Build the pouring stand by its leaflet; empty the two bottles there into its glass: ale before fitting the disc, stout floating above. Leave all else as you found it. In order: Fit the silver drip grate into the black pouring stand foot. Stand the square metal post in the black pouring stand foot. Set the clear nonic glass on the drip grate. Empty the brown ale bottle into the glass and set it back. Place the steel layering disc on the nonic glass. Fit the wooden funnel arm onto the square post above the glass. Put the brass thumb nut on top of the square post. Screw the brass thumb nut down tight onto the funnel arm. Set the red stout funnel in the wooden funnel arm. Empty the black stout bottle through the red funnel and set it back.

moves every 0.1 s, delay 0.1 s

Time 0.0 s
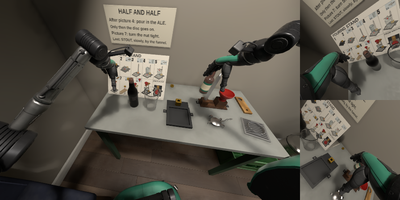C546 R574562343500600501481499598096t515488623i521606624m504606625r487607622l472604602e622508246 L458573352500600501519501402096t515512623i521394624m504394625r487393622l472396602e412563272 E488537

hold
E490495
E465482
E436467
E417457
E420459
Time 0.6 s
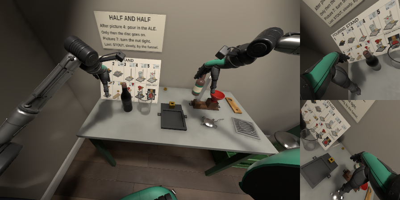C543 R561563350500600501471499596096t515488623i521606624m504606625r487607622l472604602e619509258 L445574347500600501529501404096t515512623i521394624m504394625r487393622l472396602e408565262 E483534

E444471
hold
hold
hold
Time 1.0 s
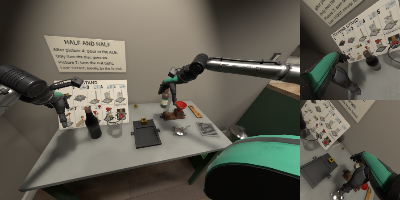C533 R526566361500600501446499584096t515488623i521606624m504606625r487607622l472604602e607513288 L415578327499600500554501416096t515512623i521394624m504394625r487393622l472396602e402568235 E467526

hold
hold
hold
R500499500 L500499500
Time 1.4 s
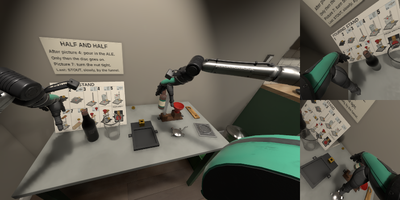C533 R524567361500600501445499584096t515488623i521606624m504606625r487607622l472604602e606513289 L414578325499600500555501416096t515512623i521394624m504394625r487393622l472396602e402569234 E466526

R500494499e503503501 L500494499e504499501
R500486499e505504502 L501485499e510495501
R501477499501500500500e506501503 L501476499501500500500e513488501
R501472499e505499504 L501472499e514482501
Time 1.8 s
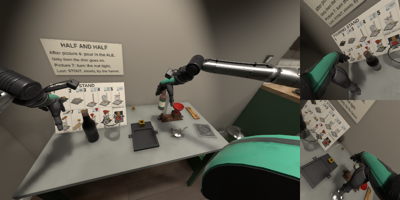C533 R524566361500600501445499584096t515488623i521606624m504606625r487607622l472604602e607515290 L413577325499600500555501416096t515512623i521394624m504394625r487393622l472396602e403569234 E466526

R501472499e503498505 L500473499e513480500
R500475500e502497505 L500475500e512479500
R500479501e501497505 L500478501e510480499
R500481500e500497504 L500481501e509481499
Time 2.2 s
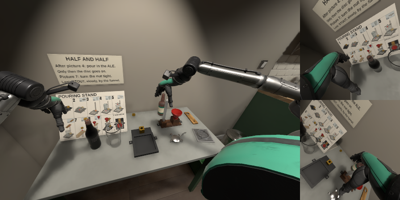C531 R521565365500600502445498583096t515488623i521606624m504606625r487607622l472604602e605526297 L410576329499600501555501417096t515512623i521394624m504394625r487393622l472396602e406573239 E466526

R500481500e499499505 L500482500e509482499
R499481500e498500505 L500481500e510483499
R499483500e498499504 L500484500e511484499
R499490500e499496502 L500490500e512488498
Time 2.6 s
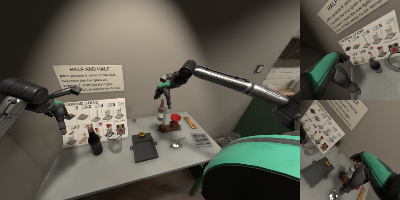C529 R519567368500600501445499583096t515488623i521606624m504606625r487607622l472604602e603535301 L408578332499600501555501417096t515512623i521394624m504394625r487393622l472396602e408575241 E466526

Re499497501 L500498500499500500500e509497499
R500502500499500500500e500501501
Re500503501
R500497501
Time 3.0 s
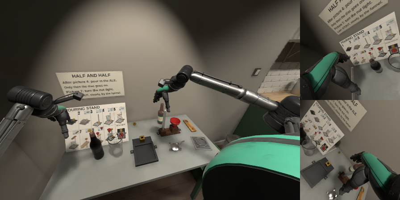C528 R518571370500600501445499583096t515488623i521606624m504606625r487607622l472604602e601540304 L407582334499600500555500417096t515512623i521394624m504394625r487393622l472396602e410578242 E466526

hold
E496506
E480526
E458554
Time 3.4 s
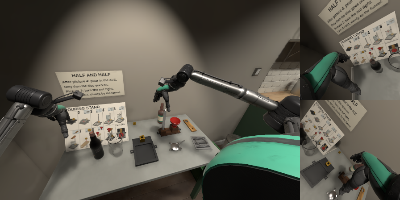C529 R518570370500600501445499583096t515488623i521606624m504606625r487607622l472604602e601540304 L407581333499600500556500417096t515512623i521394624m504394625r487393622l472396602e410578242 E466526

E441576
E439579
L500499500 E454559
hold
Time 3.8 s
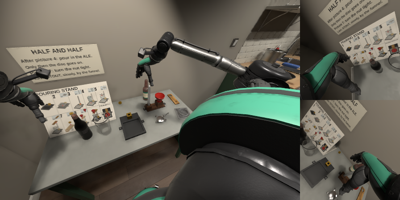C543 R490565373500600501430499571096t515488623i521606624m504606625r487607622l472604602e584534324 L388576316499600500570501429096t515512623i521394624m504394625r487393622l472396602e408572227 E455540

hold
hold
hold
hold
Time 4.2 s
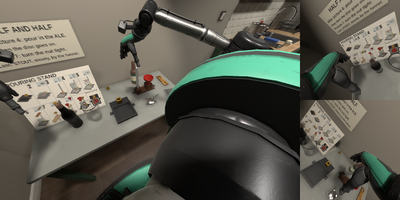C549 R477562373500600501424499565096t515488623i521606624m504606625r487607622l472604602e575532333 L380573307499600500576501436096t515512623i521394624m504394625r487393622l472396602e409570220 E450547

hold
hold
hold
hold
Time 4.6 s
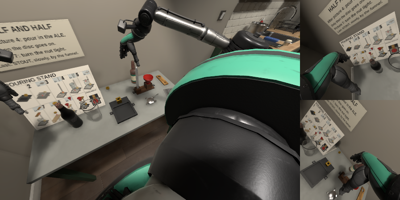C549 R477562373500600501424499564096t515488623i521606624m504606625r487607622l472604602e575532333 L380573307499600500576501436096t515512623i521394624m504394625r487393622l472396602e409570220 E450547

hold
R497505508t500501500i500499500r500498500l500499501e490531505
R495511517500498500500t500506502i500497501m500498500e484542507
R501523525500497500500t500501500i500499500e493525502
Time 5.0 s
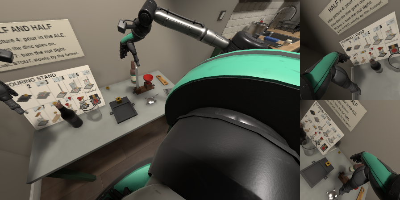C549 R476562374500600501424499565096t515488623i521605624m504606625r487606622l472604602e574535334 L380573307499600500576501436096t515512623i521394624m504394625r487393622l472396602e409570220 E450547

R512530529500497500500e506501496
R520530525500497500500e510503493
R523525519t500499500e508519491
R525523517501498500500
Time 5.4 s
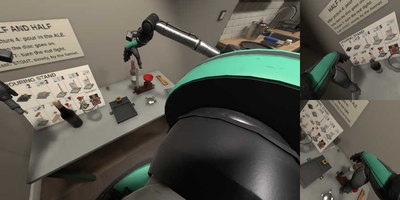C549 R480573384500600500421500561096t515490623i521604625m504605625r488605622l472603603e574542333 L380573307499600500576501436096t515512623i521394624m504394625r487393622l472396602e409570220 E450547

R530527518
R537531519500498499500
R542534517
R543533516500498500500
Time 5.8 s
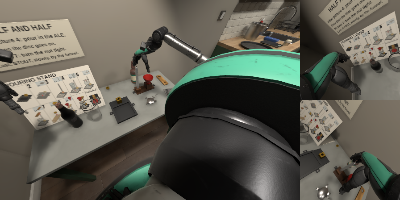C549 R490582391499600501420499559096t515489623i521604624m504605625r488605622l472603603e577555327 L380573307499600500576501436096t515512623i521394624m504394625r487393622l472396602e409570220 E450547

R543532515500498500500
R543531514
R543532513500498499500
R543533513
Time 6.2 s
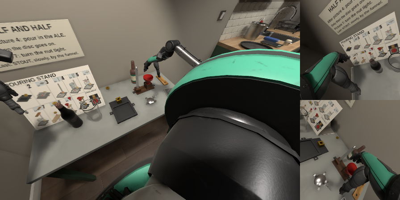C549 R509598398499600500418499557096t515489624i521604624m504605625r488605622l472603603e579565319 L380573307499600500576501436096t515512623i521394624m504394625r487393622l472396602e409570220 E450547

R543533512500498499500
R543532512500498500500
R542533511500498500500
R542534511500498500500
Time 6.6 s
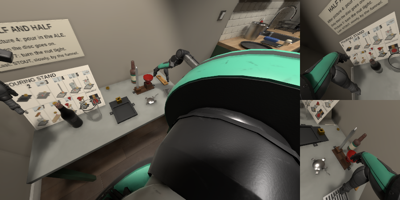C549 R527611403499600500416500555096t515489624i521604624m504605625r488605622l472603603e580570315 L380573307499600500576501436096t515512623i521394624m504394625r487393622l472396602e409570220 E450547

R541535510501498499500
R540536509501498499500
R537537509500497499500
R532535508
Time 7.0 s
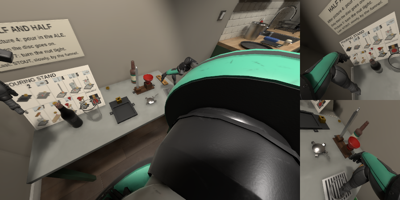C549 R544626407499600500415499552096t515489624i521604624m504605625r488605622l472603603e578572314 L380573307499600500576501436096t515512623i521394624m504394625r487393622l472396602e409570220 E450547

R522526506500498500500
R513518503
R506508502
R503504500
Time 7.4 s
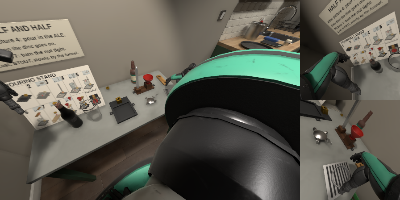C549 R554636409499600500413499550096t515489624i521604624m504605625r488605622l472603603e573572319 L380573307499600500576501436096t515512623i521394624m504394625r487393622l472396602e409570220 E450547

hold
hold
hold
R501506498
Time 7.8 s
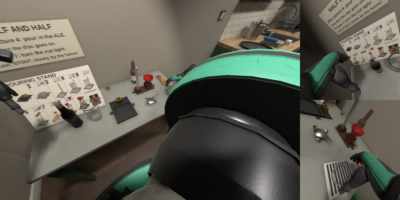C549 R555638410499600500413500550096t515489624i521604624m504605625r488605622l472603603e573572320 L380573307499600500577501436096t515512623i521394624m504394625r487393622l472396602e409570220 E450547

R501513496
R501522495
R500524496501500499500
R500520497
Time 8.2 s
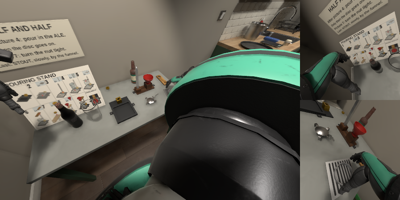C549 R555643409499600500413500550096t515489624i521604624m504605625r488605622l472603603e571574319 L380573307499600500576501436096t515512623i521394624m504394625r487393622l472396602e409570220 E450547

R500513499
hold
hold
hold
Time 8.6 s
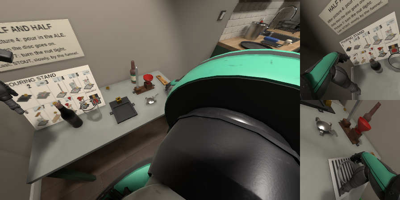C549 R555649408500600501413500550096t515489624i521604624m504604625r488605622l472603603e569575320 L380573307499600500576501436096t515512623i521394624m504394625r487393622l472396602e409570220 E450547

R500501500
hold
R500500500
hold
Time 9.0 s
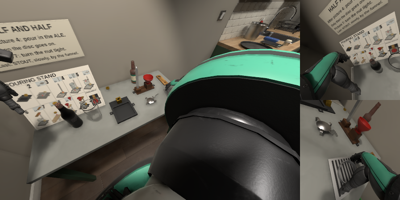C549 R555649408500600501413500550096t515489624i521604624m504604625r488605622l472603603e568575320 L380573307499600500576501436096t515512623i521394624m504394625r487393622l472396602e409570220 E450547

hold
hold
hold
hold
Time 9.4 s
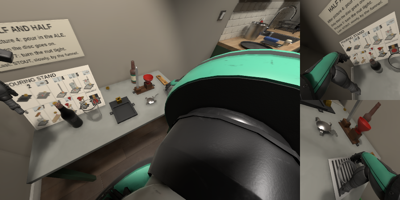C549 R555649408500600501413500550096t515489624i521604624m504604625r488605622l472603603e569575320 L380573307499600500576501436096t515512623i521394624m504394625r487393622l472396602e409570220 E450547

Ri500499501m500499500l500501499
Rt500505501i500492501m500495500r500495500l500498501
hold
Rt500506500m500494500r500495500
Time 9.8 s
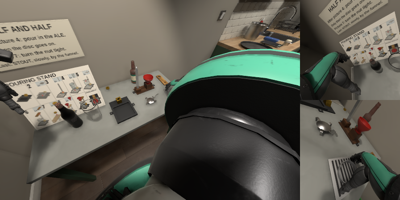C549 R555649408500600501413500550096t515491624i521601625m504603625r488603622l472603603e569575320 L380573307499600500576501436096t515512623i521394624m504394625r487393622l472396602e409570220 E450547

Rt500505500i500496500m500494500r500495500
Rt500504500i500496500m500494500r500495500
Rt500505500i500496500m500494500r500495500l500503498
Rt500505500i500496500m500494501r500495500
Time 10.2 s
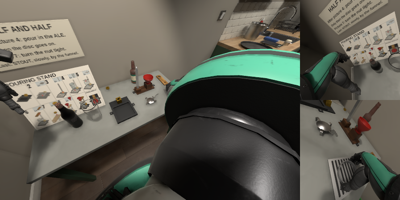C549 R555649408500600501413500550082t515498624i521593626m504596625r488596622l472601604e569575320 L380573307499600500576501436096t515512623i521394624m504394625r487393622l472396602e409570220 E450547

Rt500499500i500496500m500494501r500495500
Rt500499500i500501500m500495500r500495500
Ri500501500m500495500r500495500
Rm500495500r500495500
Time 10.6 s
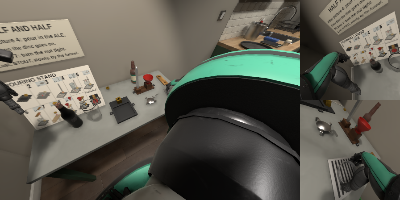C549 R555649408500600501413500550078t515498624i521591625m504591625r488590622l472604602e569575320 L380573307499600500576501436096t515512623i521394624m504394625r487393622l472396602e409570220 E450547

Rt500510501i500495500m500498500r500497500
Rt500523501i500489500m500496500r500499500l500500501
Rt501535499i500484500m500492500l500499501
Rt501534498i499484500m500490499
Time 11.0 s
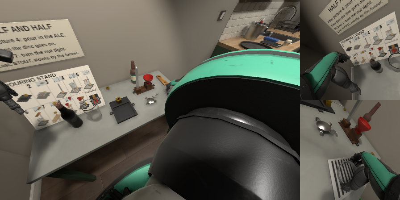C549 R555649408500600501413500550075t515500625i521589625m504590625r488585622l472604602e569575320 L380573307499600500576501436096t515512623i521394624m504394625r487393622l472396602e409570220 E450547

Ri499482500m500489499r500499500
Ri499481499m500488498
Rm501488499r500495500
hold
